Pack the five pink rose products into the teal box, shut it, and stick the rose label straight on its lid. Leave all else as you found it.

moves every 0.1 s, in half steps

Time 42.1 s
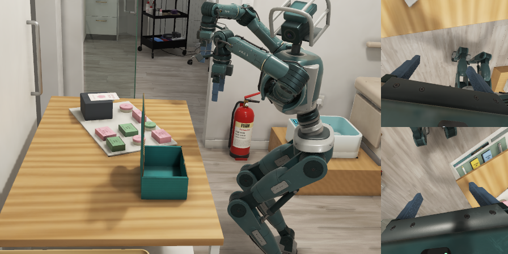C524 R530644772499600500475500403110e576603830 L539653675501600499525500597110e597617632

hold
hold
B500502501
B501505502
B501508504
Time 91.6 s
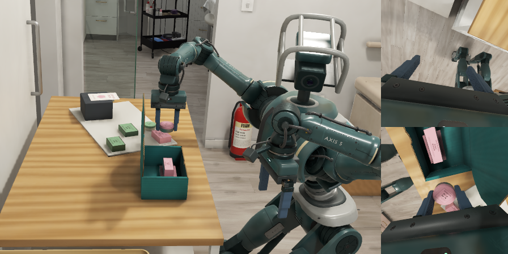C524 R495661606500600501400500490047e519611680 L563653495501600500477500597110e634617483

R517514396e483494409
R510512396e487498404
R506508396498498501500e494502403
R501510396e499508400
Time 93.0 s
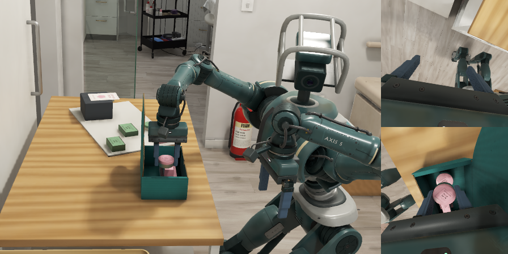C524 R496669565500600500401500489047e516616638 L563653495501600500477500597110e634617483

R500530500
R500560500
R498566501
R500552500
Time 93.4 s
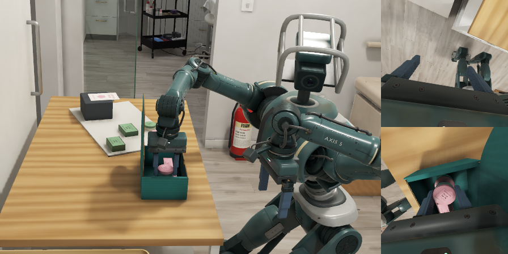C524 R496679565500600500401500489047e514620638 L563653495501600500477500597110e634617483

R500536500
R502524499
R500512500
R500506500500500500510
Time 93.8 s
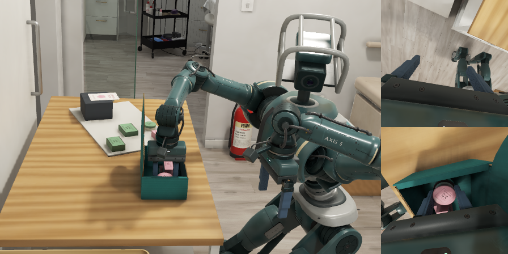C524 R496684565500600500401500489047e513623638 L563653495501600500477500597110e634617483

hold
R500502500
hold
hold
hold
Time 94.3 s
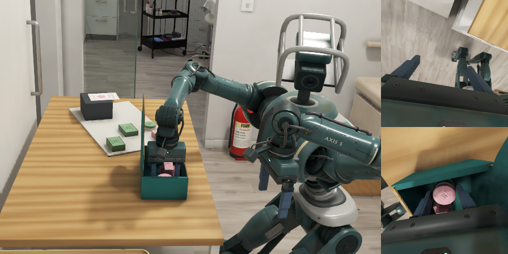C524 R496685565500600500401500489057e513623638 L563653495501600500477500597110e634617483

R500484500
R500464500
R502438499
R505420502500500500531e519460501
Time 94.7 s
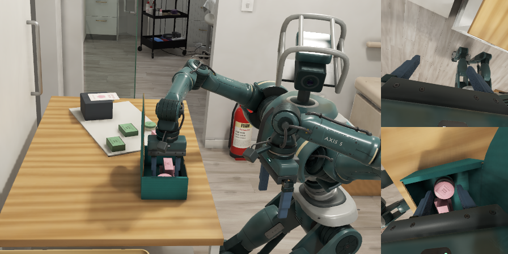C524 R496678565500600500401500489057e514620638 L563653495501600500477500597110e634617483

R516402505
R528390509
R543390515
R554396523
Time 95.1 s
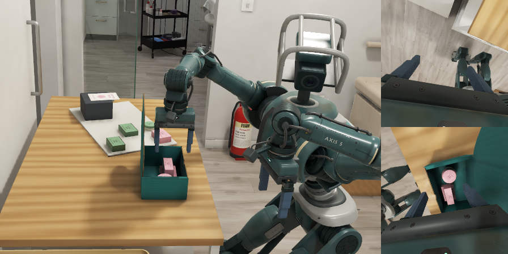C524 R502655567500600500401500489088e520609640 L563653495501600500477500597110e634617483

R568406531500504500500
R577418539501508497500
R585432549503516496500e532450549
R585446562503524496500
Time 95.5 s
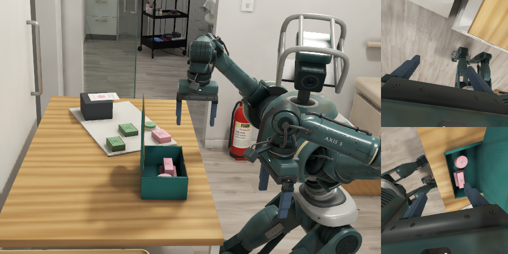C524 R519637575501600500400501496088e526598648 L563653495501600500477500597110e634617483

R581466579504536495500
R572484595508548493500
R552504606509560491500e525482598
R531520613511566491500e525492605
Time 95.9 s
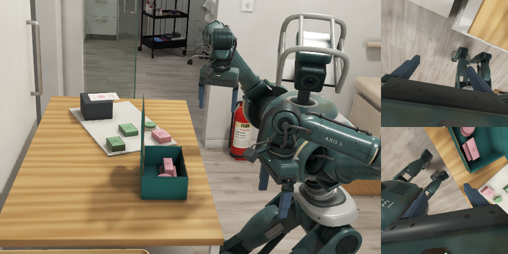C524 R534633595505600503404504529088e532592667 L563653494501600500477500597110e634617483

R506532616513570490500e519508604
R483540613514570492500e514520598
R463546606515564494500e509530586
R447548598515554494500e505536575
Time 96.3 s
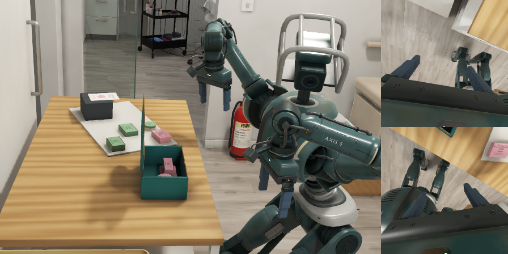C524 R532641619513599508431504572088e536595688 L563653495501600500477500597110e634617483

R434550587511544496500e498540561
R425552579511534499500e492542551
R417552572508522498500e488542539
R410552564504512500500e484542529
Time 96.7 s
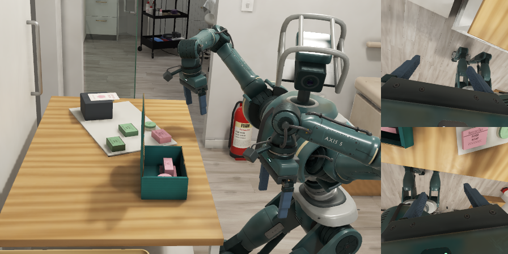C524 R516651636519598510452500588088e534604700 L563653495501600500477500597110e634617483

R408556556e482540521
R409560551e479538512
R414564543500496500500e478536506
R426566535498494501500e479532503
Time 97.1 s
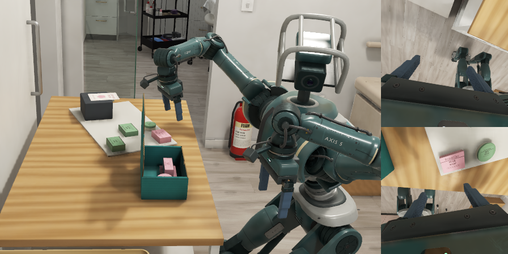C524 R497664648519598511453500588088e530613703 L563653495501600500477500597110e634617483

R448558522499494503500
R468548513499494503500
R482538505
R492530502
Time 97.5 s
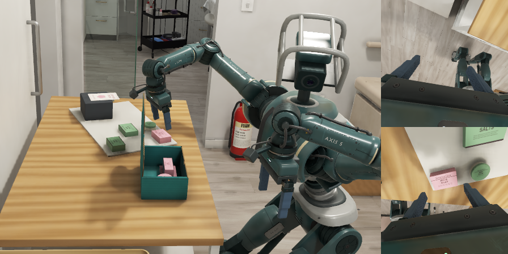C524 R489675651518598511450500587088e527618703 L563653495501600500477500597110e634617483

R497516499
hold
hold
hold
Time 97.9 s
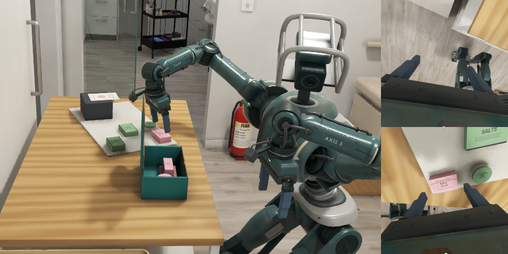C524 R489677651518598511450500587088e527618703 L563653495501600500477500597110e634617483

R500518500
R499536503500500500497
R499546503
R499544503500500500497
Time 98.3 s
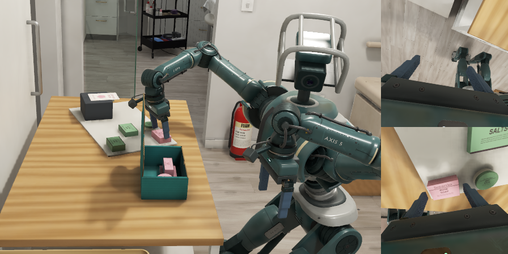C524 R489684652518598511450500587082e526621704 L563653495501600500477500597110e634617483

R501536502
R500524500498500501497
R500512500
R500504500500500500497
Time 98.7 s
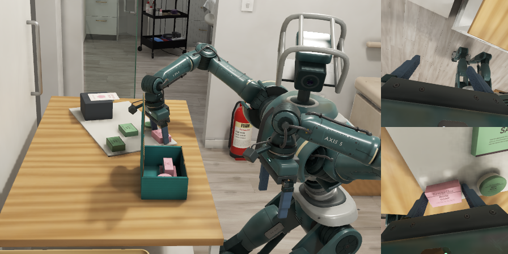C524 R489689652518598510450500587076e525623704 L563653495501600500477500597110e634617483

hold
R500500500500500500497
hold
R500500500500500500497
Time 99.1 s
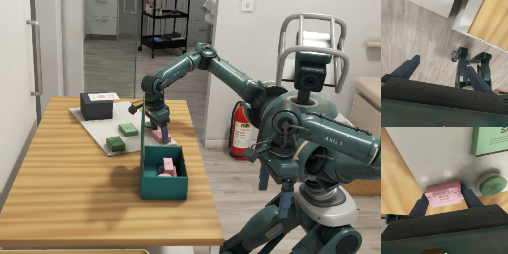C524 R489689652518598510450500587070e525623704 L563653495501600500477500597110e634617483

hold
R500498500500500500497
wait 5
R499482498
R501464497500498500500
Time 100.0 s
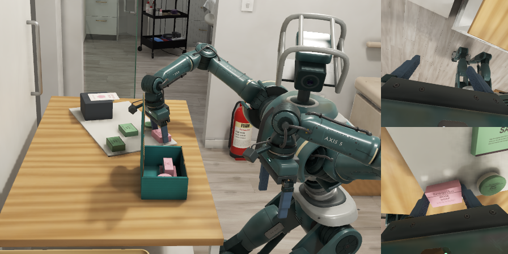C524 R489687652518598510450500587070e525623704 L563653495501600500477500597110e634617483

R510446490498488501500e510476497
R521438479494474501500e511472496
R538442458489454501500
R551454439488436502500
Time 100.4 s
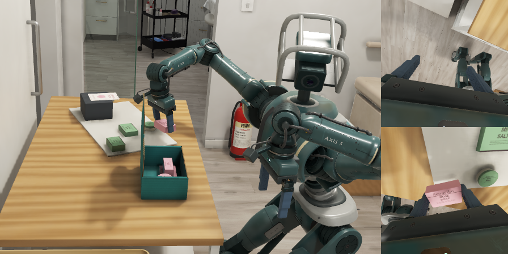C524 R493675647515598509434503575070e527618704 L563653495501600500477500597110e634616483

R556462428488428502500
R551464419489426504500
R542466408490428503500e483470445
R531468396490428503500e477468426
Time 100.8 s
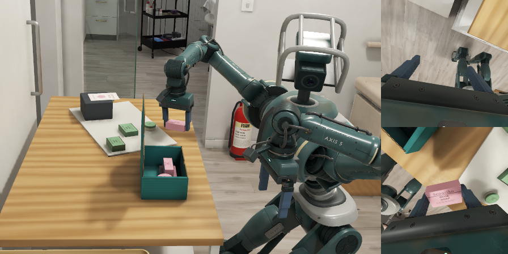C524 R503668632508599508407505535070e525613696 L563653495501600500477500597110e634617483

R509474389493428504500e471478415
R489482394494428506500e468492410
R473490407494428506500e472502422
R469496424495428507500e478508437
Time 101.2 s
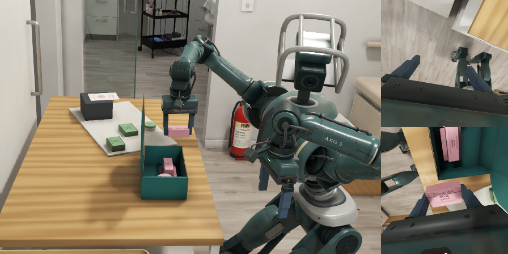C524 R503663607500600505403501475070e519610678 L563653494501600500477500597110e634617483

R467500441498428508500e482512451
R466500452499428507500e485514460
R468502459500426509500e488514466
R470504462502426508500e489514472
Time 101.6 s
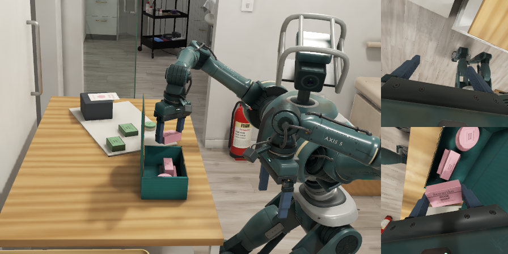C524 R496663595492600502431496428070e515613668 L563653495501600500477500597110e634617483

R471504466503426510500
R471506468506426510500
R472508470506426510500
R473512472508430509500
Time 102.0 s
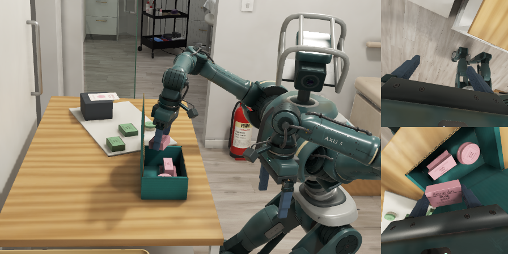C524 R490665588484599499479496402070e513616662 L563653495501600500477500597110e634617483

R479518479508444509500
R487520485505460509500
R493514492502480503500
hold
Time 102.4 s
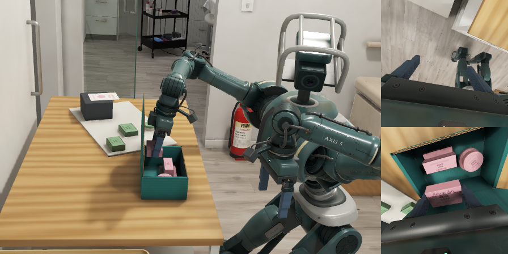C524 R487668585479598498510500401070e511619660 L563653495501600500477500597110e634617483

R500500500500500500500
hold
hold
R500498500
R497510499
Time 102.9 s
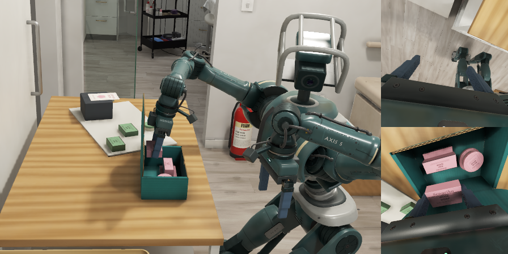C524 R486668585479598498510500401070e511619660 L563653495501600500477500597110e634617483

R495534498
R495554498
R496564500e492522502
R498562501
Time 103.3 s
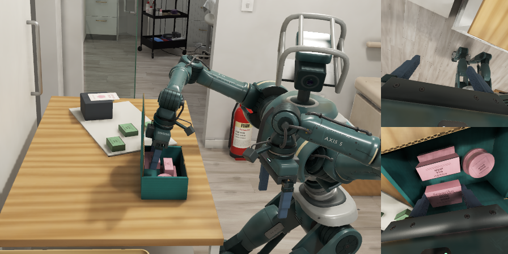C524 R485680584479598498510500401070e510623660 L563653495501600500477500597110e634617483

R500558500
R500544500
R500530500
R500516500
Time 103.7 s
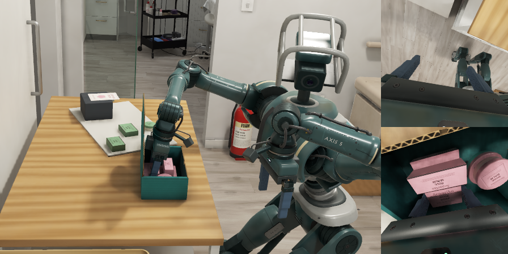C524 R485688584479598498510500401070e508627659 L563653495501600500477500597110e634617483

R500510500
R500504500500500500509
hold
hold
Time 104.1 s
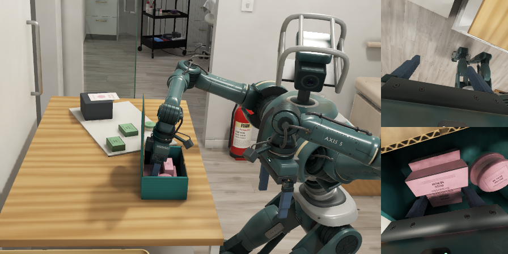C524 R485690584479598498510500401079e508628659 L563653495501600500477500597110e634617483

hold
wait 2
R501498502 L500496500
R500488500e500486500 L500488500e500488500
R500474500e500472500 L500474500e500474500
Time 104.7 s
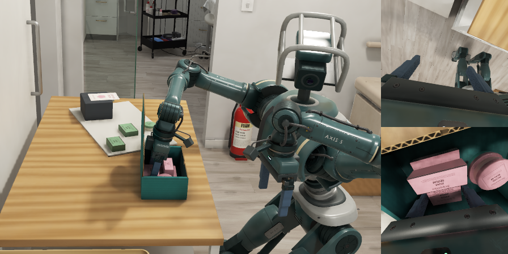C524 R485688584479598498510500401079e508627660 L563651495501600500477500597110e634615483

R500462500e500460500 L500462500e500462500
R500454500e500456500 L500452500e499454503
R500446500e503452501 L500446500e499450503
R500452500e500454500 L500452500e499454503
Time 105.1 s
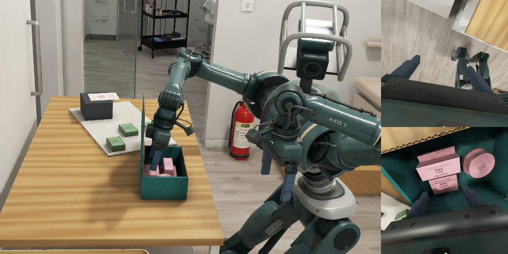C524 R485677584479598498510500401079e508618660 L563640494501600500477500597110e634606484

R500458500e500458500 L500460500e500458500
R500460500e500460500 L500462500e500460500
R500460500e500460500 L500460500e500462500
R500464500e500462500 L500462500e500464500
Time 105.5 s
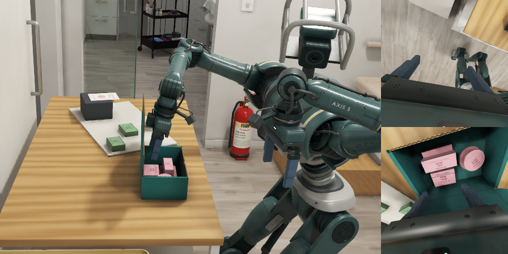C524 R485668584479598498510500401079e508609660 L563632494501600500477500597110e634597484

R500464500e500464500 L500464500e500464500
R500462500e500464500 L500464500e500464500
R500464500e500464500 L500464500e500464500
R500464500e500464500 L500464500e500464500
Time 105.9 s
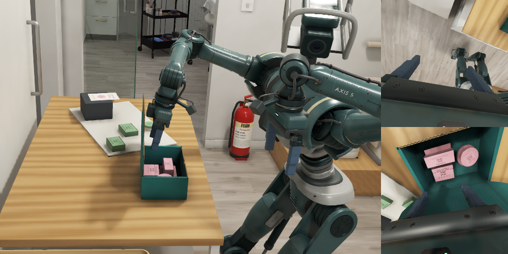C524 R485661584479598498510500401079e509601660 L563624494501600500477500597110e634589484

R500466500e500464500 L500466500e500464500
R500466500e500464500 L500466500e501464497
R500472500e497466499 L500474500e502468495
R500486500e498478501 L500486500
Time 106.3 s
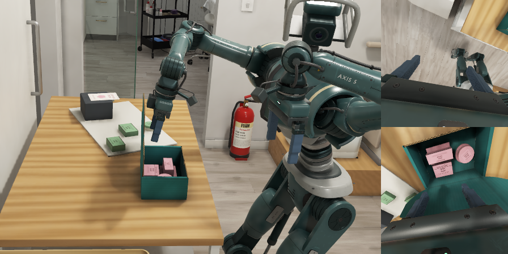C524 R485654584479598498510500401079e508593660 L563617495501600500477500597110e634581483

R500498500
hold
hold
hold
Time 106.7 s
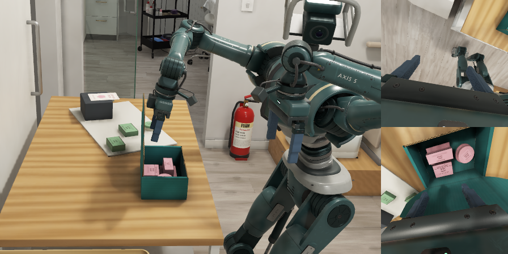C524 R485654584479598498510500401079e508592659 L563617494501600500477500597110e634581483

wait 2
L497500502501500502500
L491504500501500506500
L487508501501500511500e505510497
L480510502503500514500e508510498
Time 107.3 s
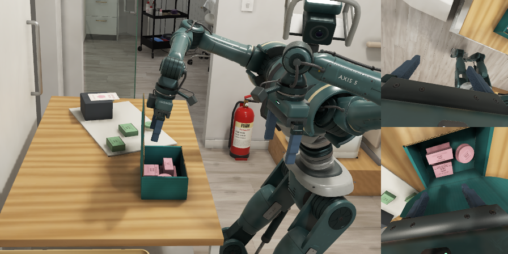C524 R485654584479598498510500401079e508592659 L561618495497600501477499597110e635582483

L474512503505500518500e507514496
L466514505505500520500e508520493
L460512506505500525500e507524492
L455510509507500528500e507526492
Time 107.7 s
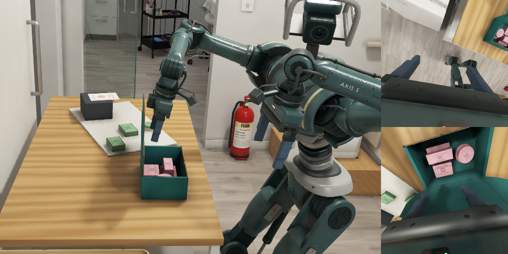C524 R485654584479598498510500401079e508592659 L554621496482598504478492597110e636586481

L450508512507502533500e509532491
L443506516507504537500e506536490
L436500520509504541500e505538488
L432490522508506543500e498538488
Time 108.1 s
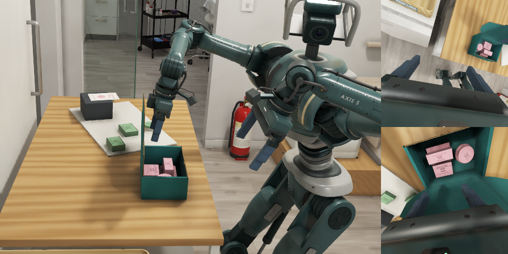C524 R485654584479598498510500401079e508592659 L542622499456589511484480597110e637593479

L429480524506508547500e498538488
L424468524503508554500e496540489
L422454521498510558500e491540489
L421436515494510563500e486540487
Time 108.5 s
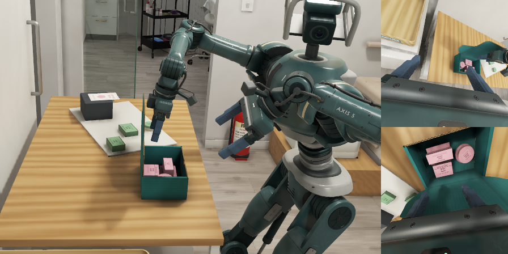C524 R485654584479598498510500401079e508592659 L525616505427566517500475597110e635602476

L424418508488512569500e482534489
L430400502478512574500e478530489
L440384499466512579500e478526489
L456374504457510579500e471520489
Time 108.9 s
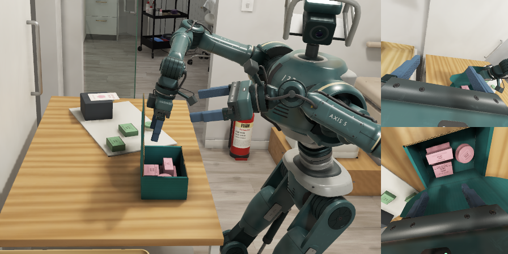C524 R485654584479598498510500401079e508592659 L510595506404522519519495598110e630609474

L472376511452510578500e472516491
L490380524446510579500e472512491
L504390537440512577500e469510494
L518404556435514573500e465508495
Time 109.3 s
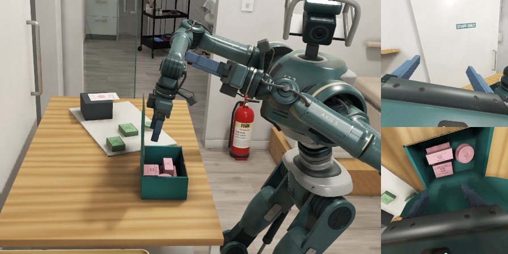C524 R485654584479598498510500401079e508592659 L507570512408475529516544588110e623612472

Re502498499 L528420571433514572500e465500495
L540440583430516571500e464496497
Re502500499 L551462607418522574500e463488495
L553494610415522569500e465482499
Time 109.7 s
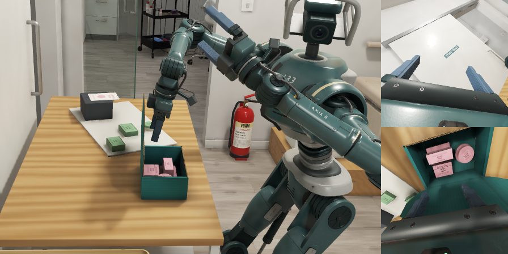C524 R485654584479598498510500401079e508591659 L515557530434455560490584553110e616611471

L555520607412522568500e466476501
L555546598408524565500e464472502
L551566579409526563500e470468503
L543580556411526559500e475464505
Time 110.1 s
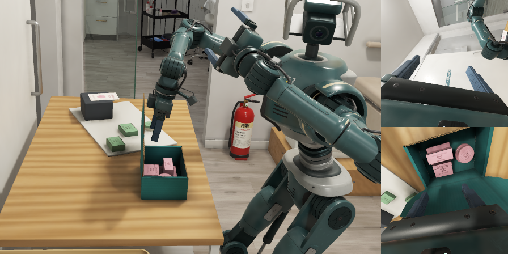C524 R485654584479598498510500401079e508591659 L526566550465482592450587498110e609606471

L536588532414528555500e481458506
L530592508415528548500e483460507
L523590485416528542500e487458510
L518582462419528536500e492456511
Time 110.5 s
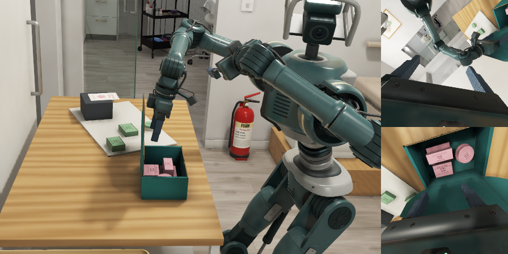C524 R485654584479598498510500401079e508592659 L533585553483534593419549468110e605597473

L515572446422526528500e495456512
L515562432425524521500e498458513
L513548421430522514500e502460512
L515534416436518508500e503462514
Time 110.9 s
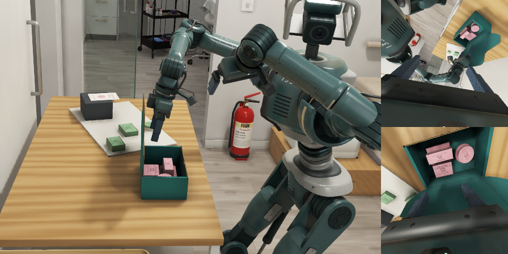C524 R485654584479598498510500401079e508591659 L536597540488572569407517466110e605588475

L518522414440516504500e510464513
L521512415445514501500e510468513
L522502421452510497500e511472512
L522494428459506496500e511474512
